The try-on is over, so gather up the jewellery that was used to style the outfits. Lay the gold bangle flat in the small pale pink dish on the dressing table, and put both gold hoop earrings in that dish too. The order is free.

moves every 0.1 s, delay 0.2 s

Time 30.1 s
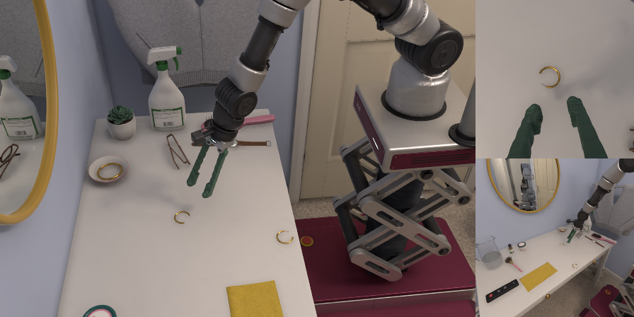C541 R477718471466593486423481561034e547581499

R551499475498500495500
R551500475498500495500
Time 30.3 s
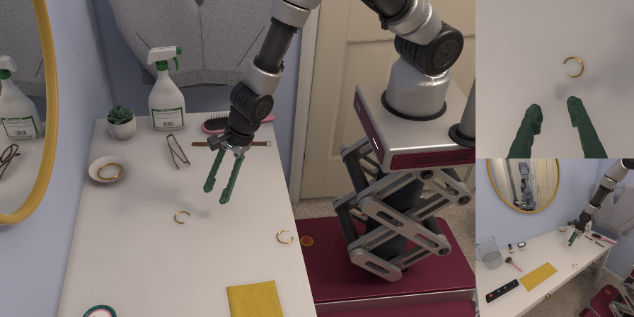C541 R487718466469594485422484561034e551579495

R550501475498500495500
R549503475498500495500
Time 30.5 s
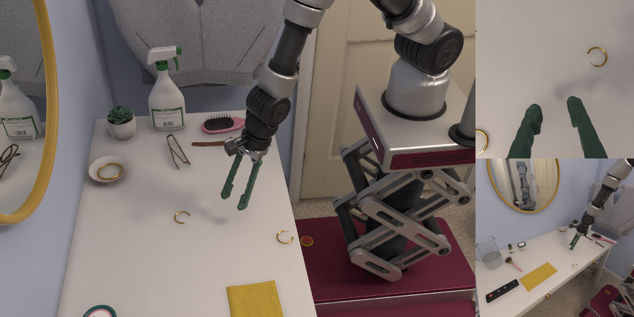C541 R498718460472595484422488561034e556576492

R546511477499500495500
R540519481499500495500
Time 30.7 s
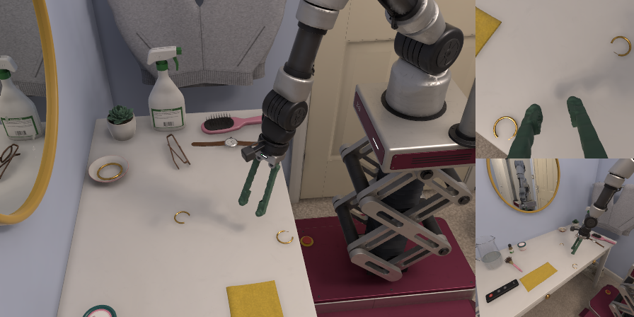C541 R509719455475595482422491562034e560575488

R526521488498500495500
R512518494498500496500
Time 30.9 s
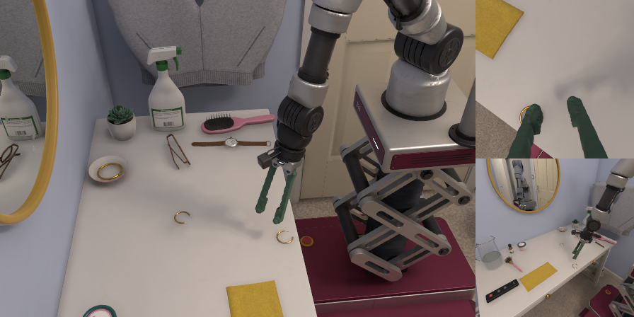C541 R519720450479596481422495562034e563575484

R503510499
hold
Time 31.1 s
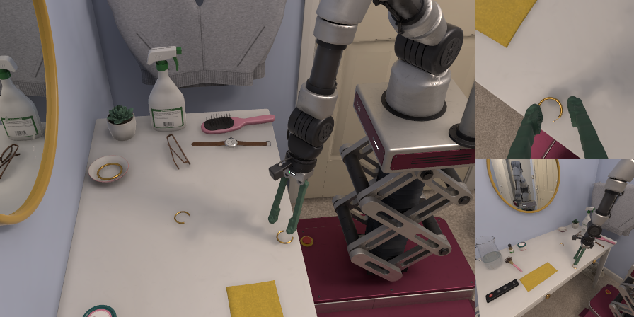C541 R525725447482596480422498562034e562578481

hold
hold
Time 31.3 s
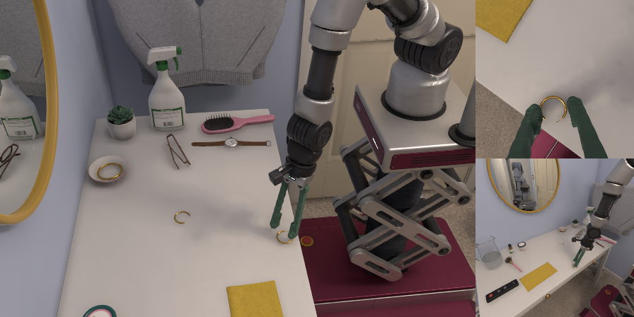C541 R526728447484597480422500562034e559580480

hold
hold
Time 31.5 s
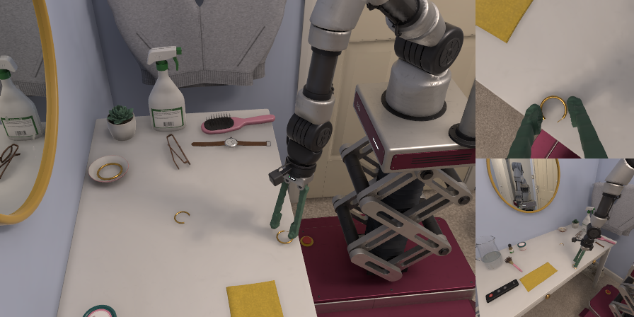C541 R526728447484597480422500562034e559580481

hold
R501499500
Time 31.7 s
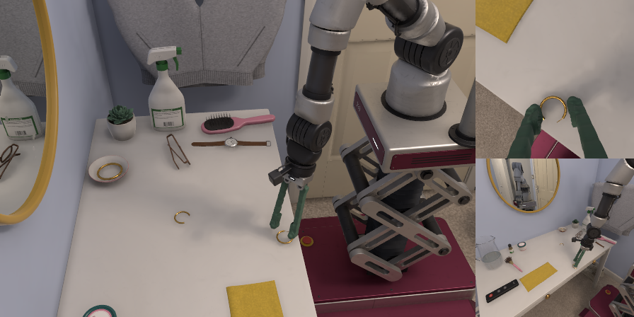C541 R526728447484597480422500562034e559580481

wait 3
R501506499500494500500
R502511498500489500500
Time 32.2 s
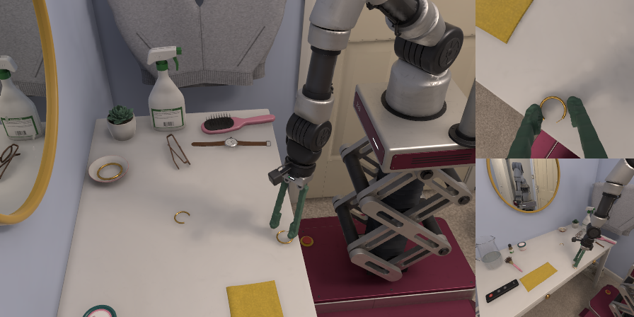C541 R525728447484597480422500562034e559580481

R502511499500492500500
R502507500
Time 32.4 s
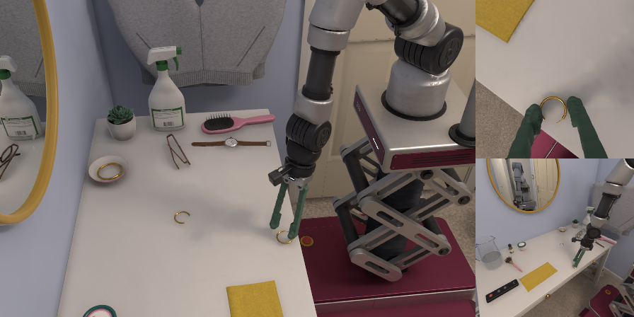C541 R525729447485597479419500559034e558580481

R503503499500499500500
R504502498
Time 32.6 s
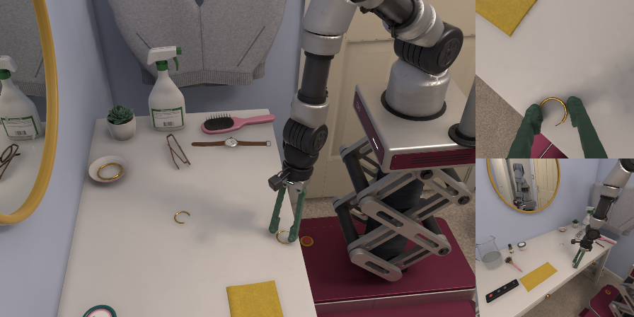C541 R525731447486597478416500554034e555583482

R505503498
R505503498500500501493
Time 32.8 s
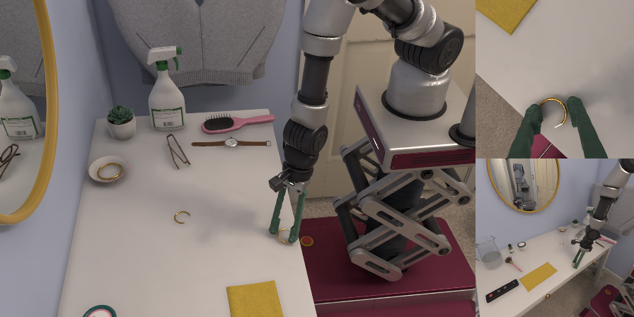C541 R526732446486597478415500553034e555583482

R505503498
R504502499500501500490
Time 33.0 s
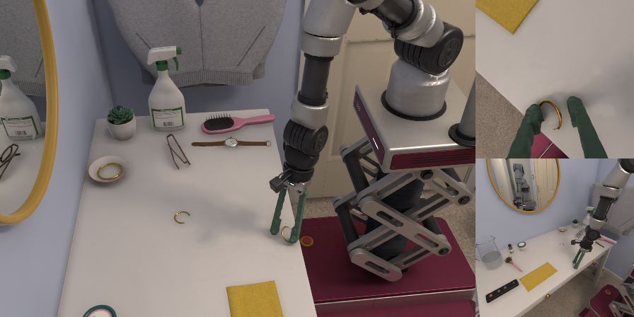C541 R526732446487597478415500553034e555583481

R504502499
R503502499500500500490
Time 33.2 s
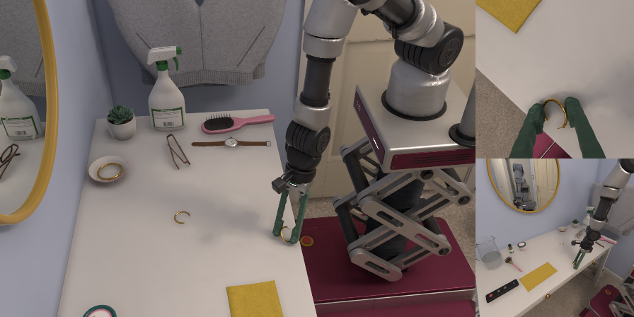C541 R527732446486596477415500552027e556583481

R504499498501500500488
R504497498
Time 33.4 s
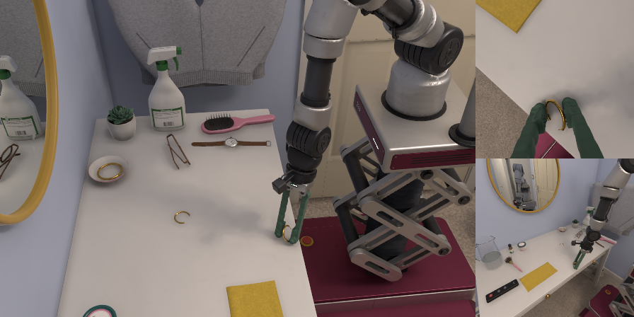C541 R528732445487596477415501553021e555583481

R503497499500500501500
hold
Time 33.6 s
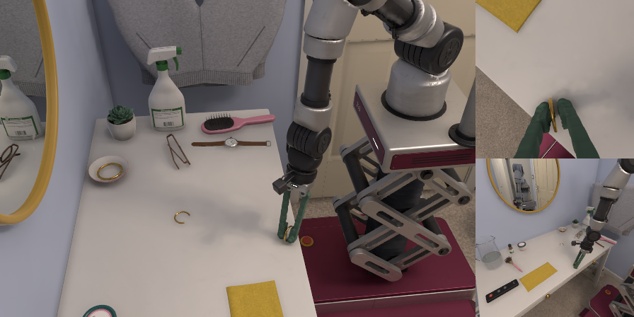C541 R528732445487597478415501553007e556583480

R501500500500500500500
R501500499500500500493
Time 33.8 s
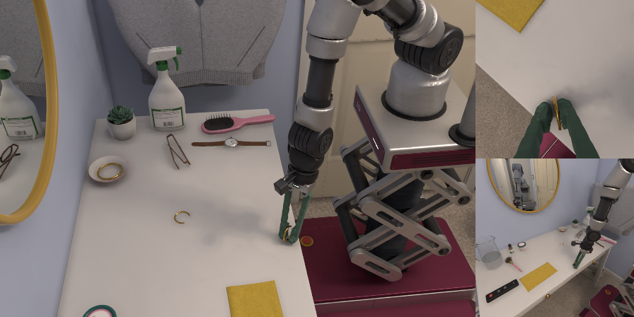C541 R528732445486597478415500553007e557583480

hold
R502498501
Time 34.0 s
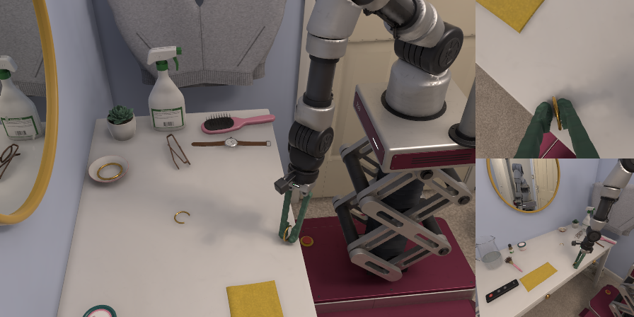C541 R528732445486596478415500553007e557583480

R502494500
R502488500
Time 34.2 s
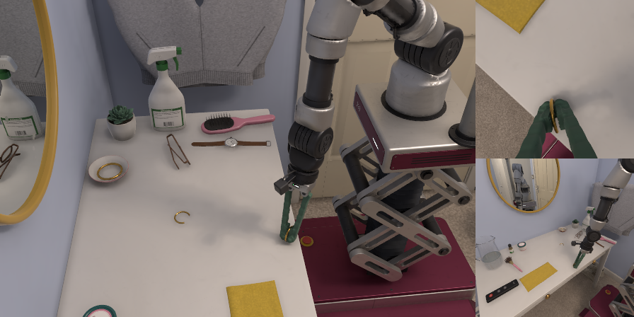C541 R528732445486596478415500553000e557583480

R502480500
R502477500
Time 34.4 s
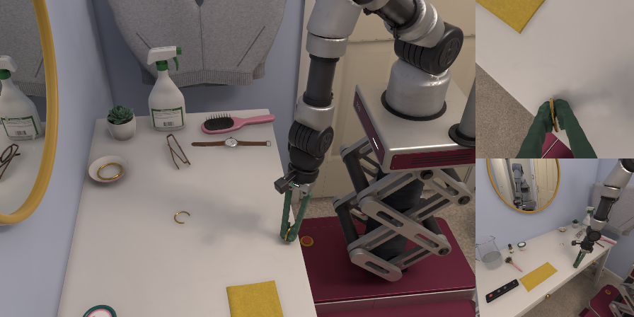C541 R528731445486596478415500553000e557582480

R501484500
hold
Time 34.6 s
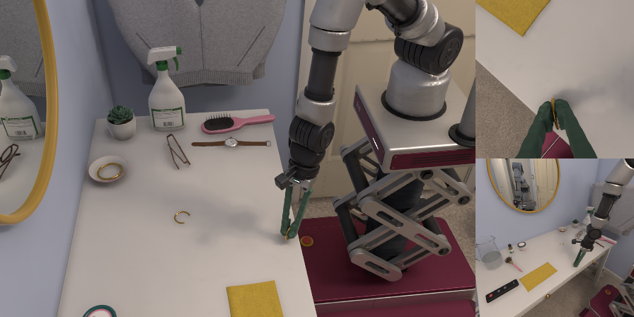C541 R528727445486596477415500553000e559579482

hold
hold
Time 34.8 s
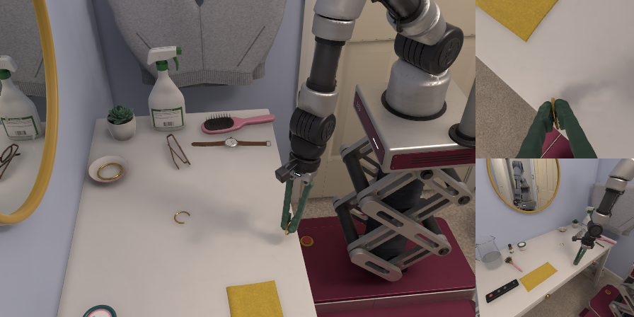C541 R528723445486596477415500553000e561576484

hold
hold
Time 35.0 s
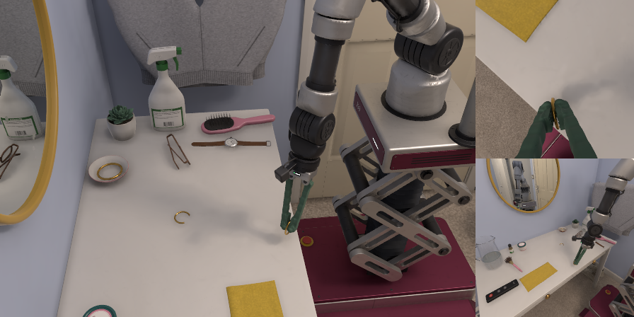C541 R528723445486596478415500553000e561576484

R498489502500502501500
R492479505500504502500
R478477513500505503500
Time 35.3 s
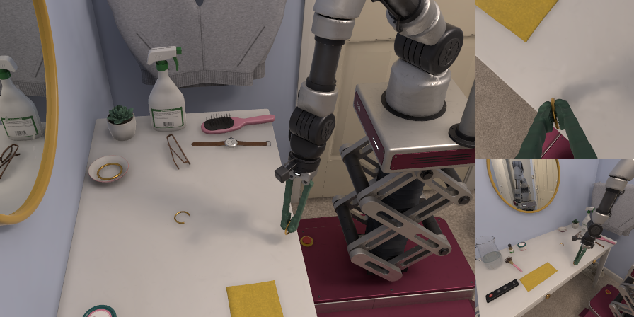C541 R528723445486596478415500553000e561576484

R463482520500505503500
R453490525500506503500
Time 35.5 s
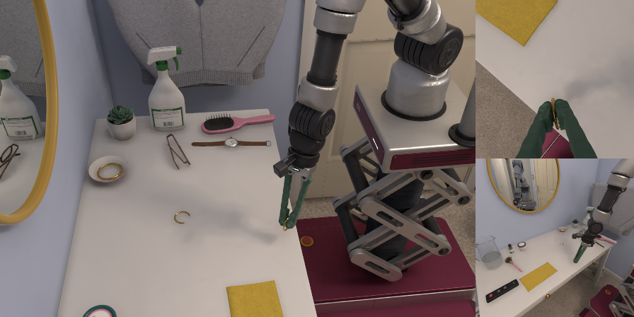C541 R526719446484596478417499555000e563573486

R452496526500506503500
R452498525500506504500
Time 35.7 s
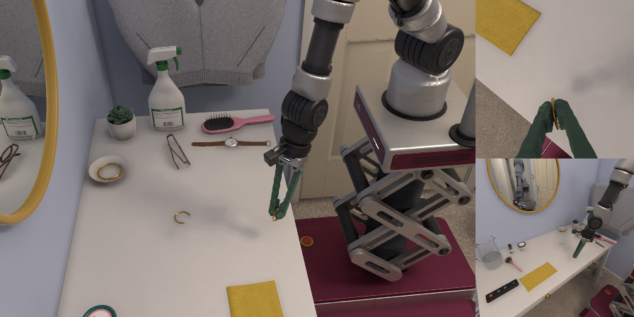C541 R518715450481596478419497559000e562571491

R452499525500506504500
R452499526500506504500
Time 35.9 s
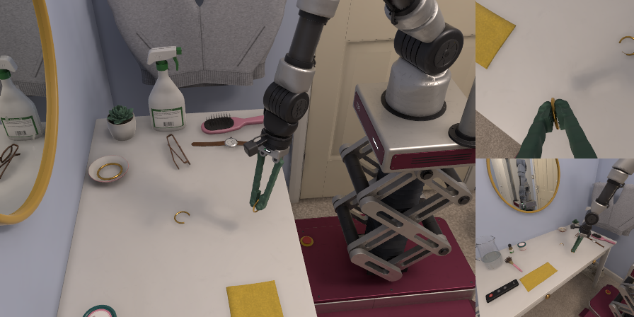C541 R507714455479595479422496562000e558572496

R452499526500506504500
R452499526500506504500
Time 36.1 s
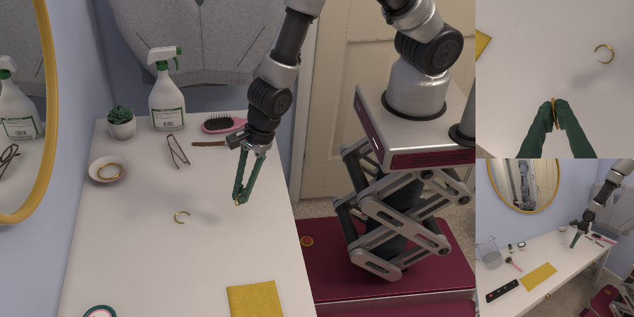C541 R497714461475595480425494566000e554574500

R453499526500506504500
R453499526500506504500
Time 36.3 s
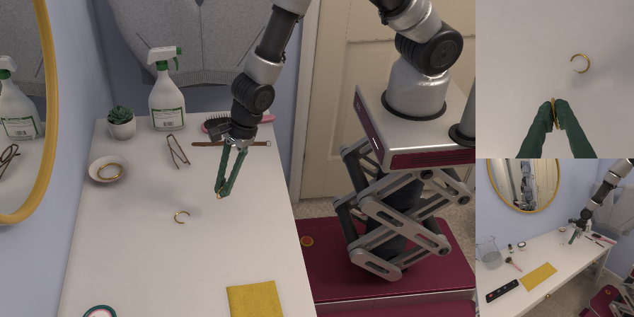C541 R486714466472594481428492569000e550577504

R452498526500506504500
R451499526500505504500
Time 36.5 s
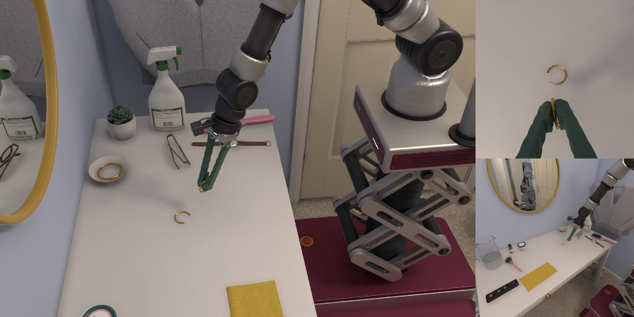C541 R475714472469594482431491572000e546580507

R451499526500506504500
R452498525500506504500
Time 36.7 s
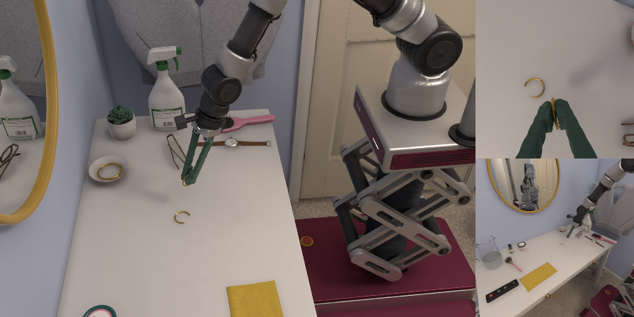C541 R464714477467593484435489575000e542583511

R453498525500506504500
R453498526500506505500
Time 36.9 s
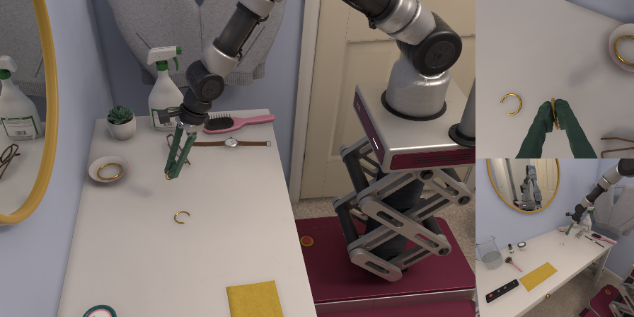C541 R453714483464592485438488578000e538588514

R453499526499506505500
R453499526500506504500
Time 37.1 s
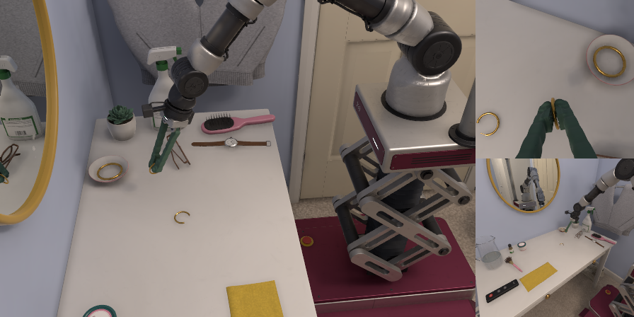C541 R442714488461591487442487580000e534593516

R454500525500506504500
R455504524500506504500
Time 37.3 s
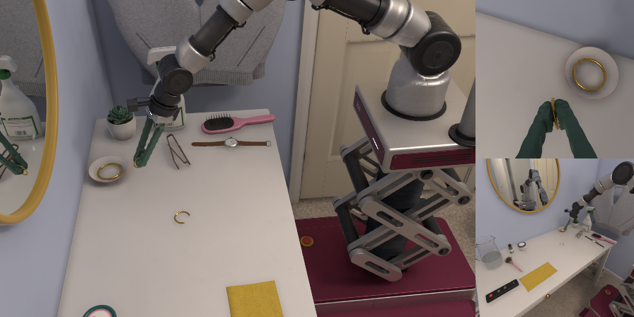C541 R431714494458590488446485583000e530598519

R462510521500505504500
R476514514500505504500
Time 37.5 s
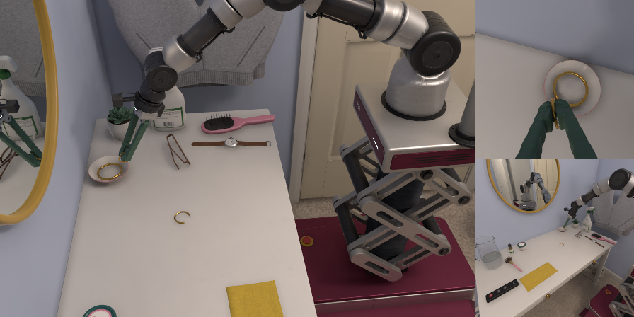C541 R421714499456589490450485585000e527606521

R490513507500505504500
R499507501
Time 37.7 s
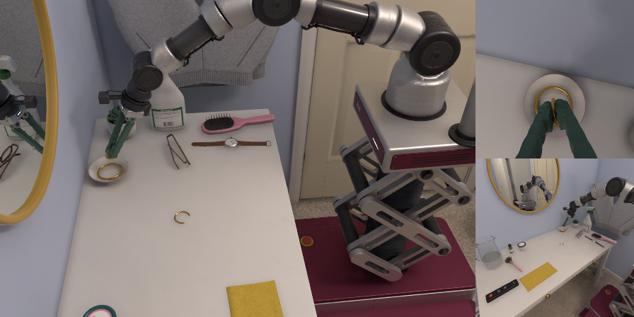C541 R412716504454589492454484587000e523616522

hold
R503499499500500501500
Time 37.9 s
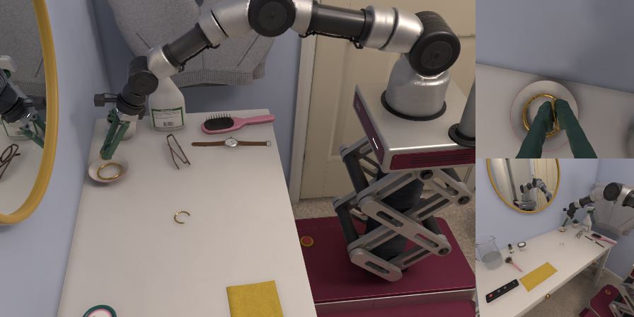C541 R408720506452587494457483589000e522620522

hold
hold
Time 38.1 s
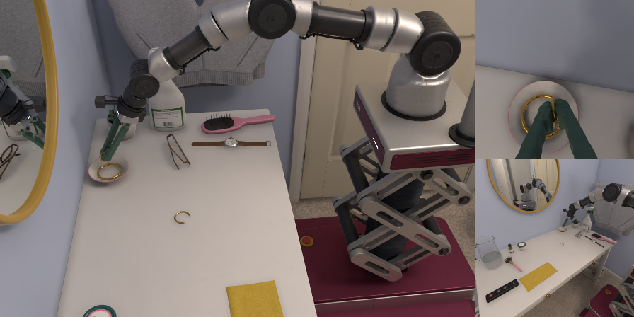C541 R408720506451587494458482589000e521621521

R504505499
R505511499
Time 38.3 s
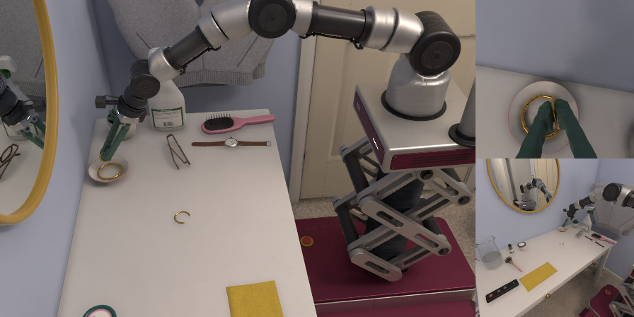C541 R408720506450587494458482589000e522620521

R504513499
R503509499500500500510
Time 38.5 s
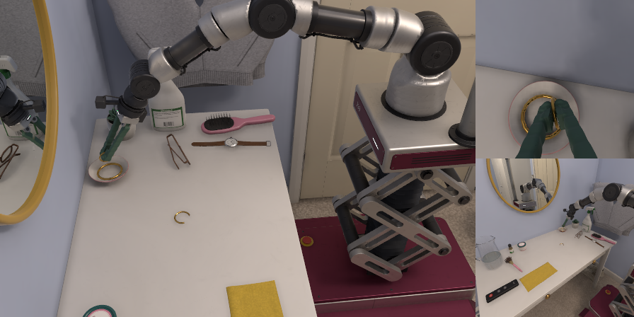C541 R408721506451587494458482589000e521621521

R504505498500500500504
R505501496500500500506
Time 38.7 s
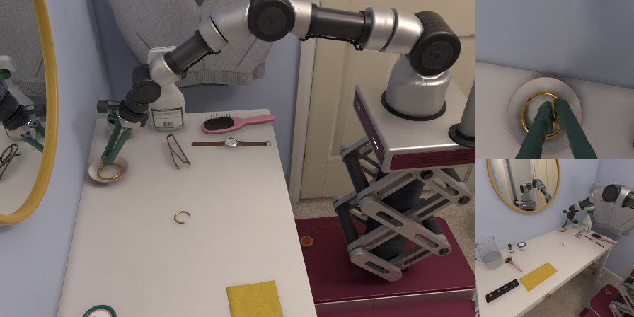C541 R408724505450587494458482589000e521622521

R506499494
R507500492
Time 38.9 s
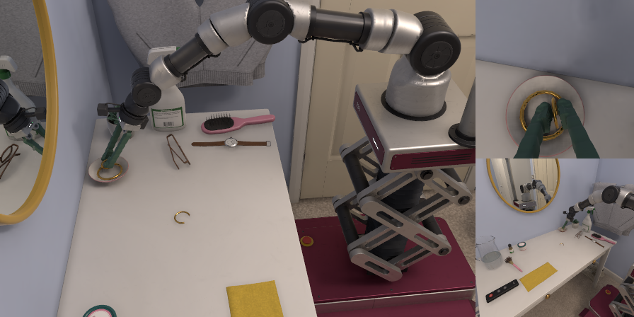C541 R409726505451587494458482589015e521624520

R508501490
R508501490
